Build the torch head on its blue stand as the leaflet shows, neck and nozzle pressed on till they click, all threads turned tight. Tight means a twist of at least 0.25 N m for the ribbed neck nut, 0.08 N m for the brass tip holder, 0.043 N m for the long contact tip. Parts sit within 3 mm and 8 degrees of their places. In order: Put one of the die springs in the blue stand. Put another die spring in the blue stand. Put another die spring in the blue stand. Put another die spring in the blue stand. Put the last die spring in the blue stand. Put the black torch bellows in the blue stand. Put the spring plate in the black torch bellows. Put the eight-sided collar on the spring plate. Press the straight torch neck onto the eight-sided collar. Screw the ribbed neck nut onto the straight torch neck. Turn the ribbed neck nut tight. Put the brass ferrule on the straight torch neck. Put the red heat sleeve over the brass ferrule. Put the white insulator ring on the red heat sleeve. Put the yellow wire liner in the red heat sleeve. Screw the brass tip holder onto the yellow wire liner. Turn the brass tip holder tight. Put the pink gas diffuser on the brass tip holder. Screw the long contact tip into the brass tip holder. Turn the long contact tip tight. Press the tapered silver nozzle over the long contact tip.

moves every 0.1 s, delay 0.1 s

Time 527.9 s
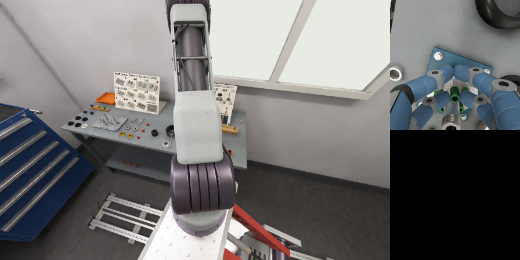C546 R493660397500600500487500599000t518492646i518505646m482512646r482486646e495507365

hold
hold
R500505501
R501509502
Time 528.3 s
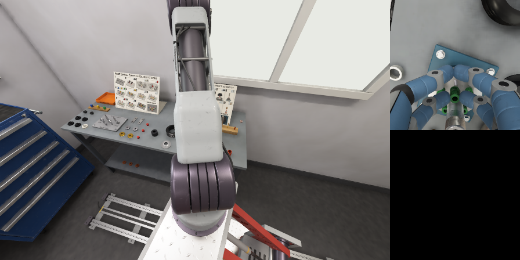C546 R493661396500600500487500599000t518492646i518505646m482512646r482486646e496508366

R501509502
R501507501
R500507500
R500508500
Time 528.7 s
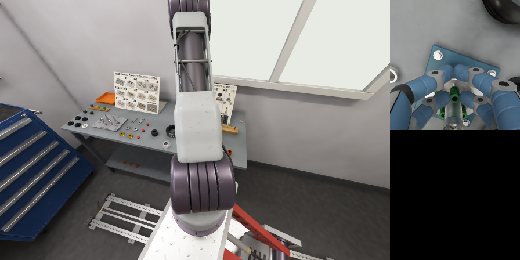C546 R494664397500600500487500599000t518492646i518505646m482512646r482486646e496511368

R500508500
R500507500
R500504500
hold
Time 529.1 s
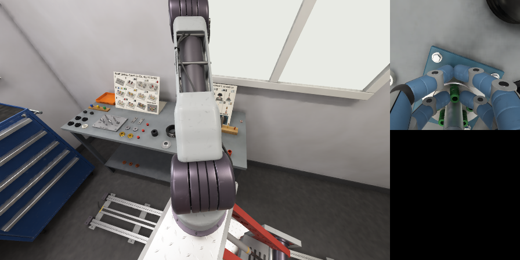C546 R494668397500600500487500599000t518492646i518505646m482512646r482486646e496514370

hold
hold
R500500500501501500500t500497501i500502501m500501500r500501500
Rt500475505i500525505m500522504r500479504
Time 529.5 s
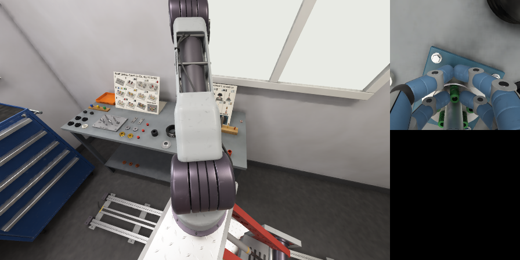C546 R494668397500600500488500599000t518492646i518505646m482512646r482486646e496514370

R500499500500501500500t500455503i500552503m500546502r500456502
R499497500t500449499i500555499m500549499r500451499
R497488501500498500500t500466496m500534496
R492480504500492500500i500518496
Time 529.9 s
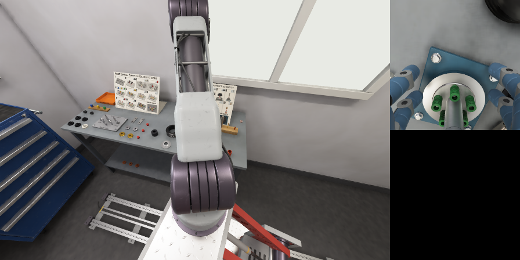C546 R493667397500600500489500599098t518442649i518556650m482557649r482442649e496513370

R481479510500480500500
R469484516500470500500
R463491518500464500500
R464497518500462500500
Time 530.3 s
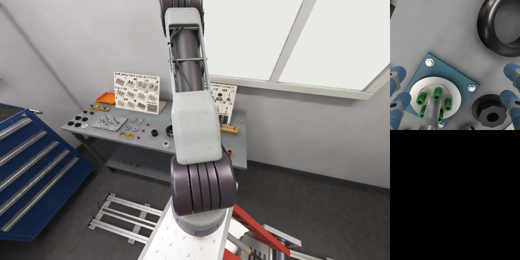C546 R484659402500600500458500591117t518433647i518567647m482567647r482433647e491508366

R466500518500461500500
R466500517500462500500
R467501517500465500500
R469504516500469500500
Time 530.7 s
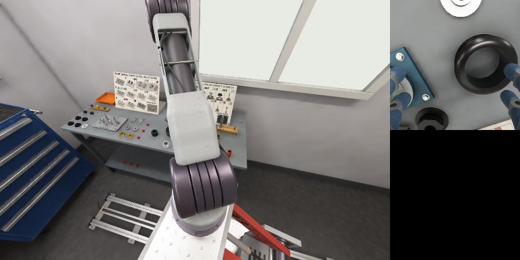C546 R470659409500600500416500554118t518433647i518567647m482567647r482433647e482511366

R475508513500476500500
R482511509500483500500
R490508505500491500500
R497503501
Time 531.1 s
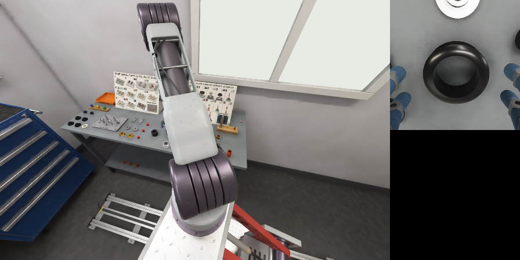C546 R460663414500600500403500525118t518433647i518567647m482567647r482433647e475517368

hold
hold
R501503501501499500500t500503500i500499500m500498500r500501500
R502507502t500507500i500496500m500495500r500504500
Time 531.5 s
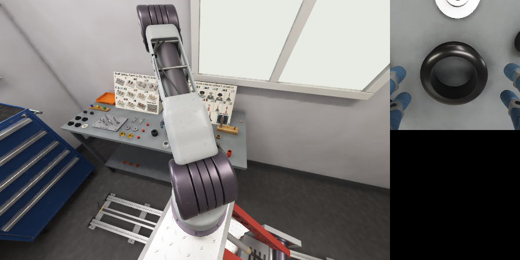C546 R460663414500600500403500524117t518434647i518567647m482566647r482434647e475518369

R502511502500499500500t500505500i500496500m500495500
R501513502i500496500m500495500r500504500
R501513501t500501500i500496500m500495500r500504500
R501512501i500496500m500495500
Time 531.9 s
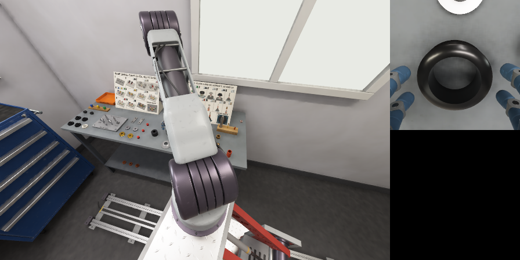C546 R461668415500600500403500523107t518439647i518562647m482561647r482438647e474521371

R500509501t500502500i500496500m500495500r500504500
R500507500t500503500i500496500m500495500r500504500
R500504500t500503500i500496500m500495500r500504500
Rt500503500i500496500m500495500r500504500
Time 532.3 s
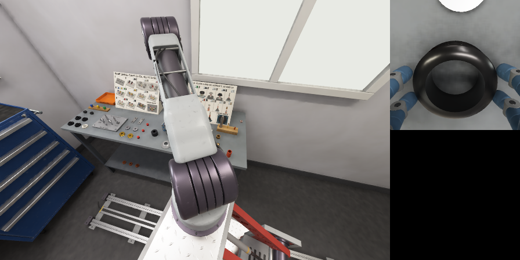C546 R461671415500600500403500523099t518442647i518557647m482555647r482443647e474524372

R500501500500501500500t500503500i500496500m500501500r500504500
Rt500503500i500496500r500499500
R500500500500501500500t500504500i500500499m500501500
Rt500505500i500491500m500489500r500509500
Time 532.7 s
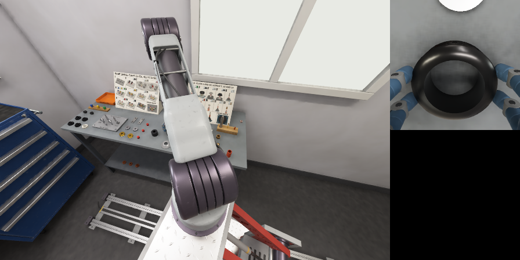C546 R461672415500600500403500524093t518445647i518554647m482555647r482444647e474525372

Rt500511500i500481500m500479500r500520500
Rt500517500i500472499m500472498r500527499
R500498500m500474499
R501489500t500517500i500475499
R503478499
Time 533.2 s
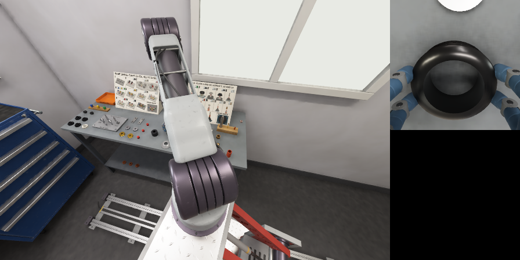C546 R461671415500600500403500524090t519446647i518552647m482551647r482446647e474525372

R512467495
R522462490
R533462486
R540468484
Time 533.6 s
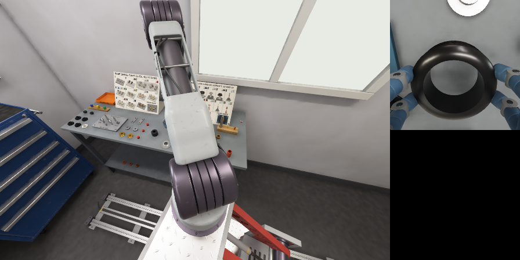C546 R466659413500600500403500524089t519446647i518552647m482551647r482446647e478514367

R545472483
R546475482
R546476482
R545478482
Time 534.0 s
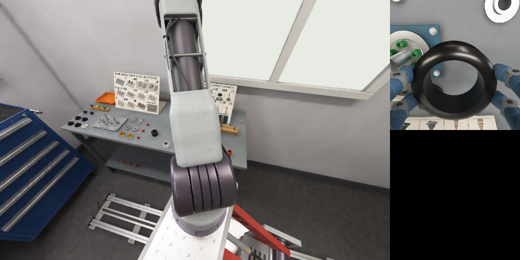C546 R484647406500600500403500524089t519446647i518552647m482551647r482446647e491501360

R542485483
R537494485
R524506490
R512514496
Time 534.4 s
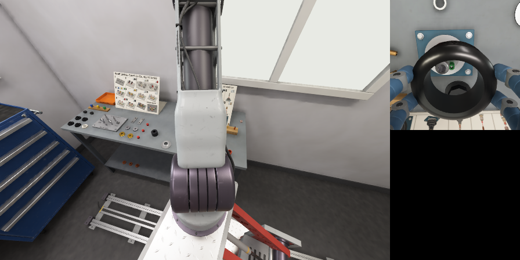C546 R501640399500600500403500524089t519446647i518552647m482551647r482446647e502494353

R504512499
hold
hold
hold
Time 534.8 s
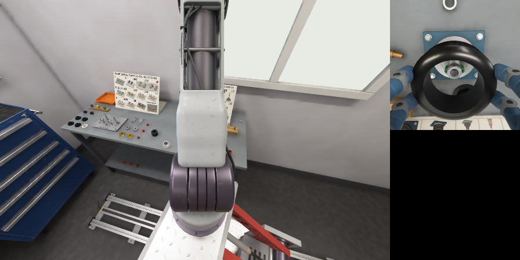C546 R504644398500600500403500524089t519446647i518552647m482551647r482446647e504496356

R499508500
R499517500
R500522500
R500521500
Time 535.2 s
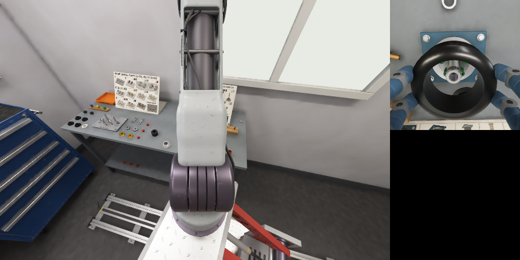C546 R504649397500600500403500524089t519446647i518552647m482551647r482446647e503498358

R500521500
R500520500
R500516500
R500511500
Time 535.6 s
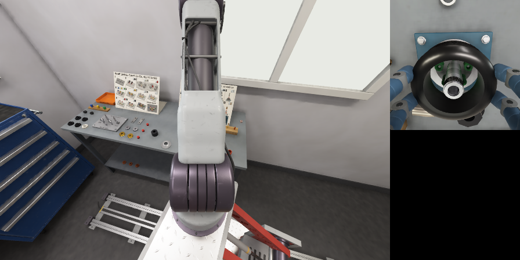C546 R504658397500600500403500524089t519446647i518552647m482551647r482446647e503505364

R500508500
R500508501
R500510501
R500512500
